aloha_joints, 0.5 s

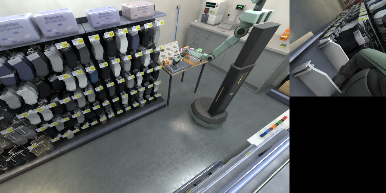R joints -31 23 73 31 -64 -78, 590 415 862, 36 9 -93, -11 99 6, 0, tips 18 48 148, 31 64 150, 8 65 148, -14 52 67. Torso joints 713. Base. Camera -871 1411 1900, 67 -20 -71, -35 -93 -6
[-0.539, 0.409, 1.279, 0.542, -1.111, -1.355, 0.00, 0.018, 0.048, 0.148, 0.031, 0.064, 0.150, 0.008, 0.065, 0.148, -0.014, 0.052, 0.067, 0.713, 0.000, 0.000, 0.000]

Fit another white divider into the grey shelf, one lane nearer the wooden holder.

[-0.539, 0.410, 1.305, 0.528, -1.151, -1.334, 0.00, 0.018, 0.047, 0.148, 0.031, 0.065, 0.150, 0.008, 0.065, 0.149, -0.014, 0.052, 0.067, 0.712, 0.000, 0.000, 0.000]
